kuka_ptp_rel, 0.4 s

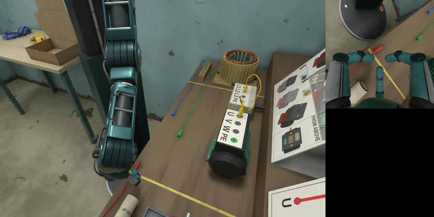R joints 40 18 56 -26 -97 -102, 283 -190 814, -20 48 -86, 61 74 27, 29, tips 0 -23 136, 20 11 136, -19 11 137. Torso joints 813. Base. Camera 627 -317 1355, -59 47 -65, 65 76 -5

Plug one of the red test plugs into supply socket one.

PTP_REL {A1 0.56, A2 1.79, A3 -4.41, A4 -0.06, A5 1.75, A6 -0.05}
GRIP(28.4)
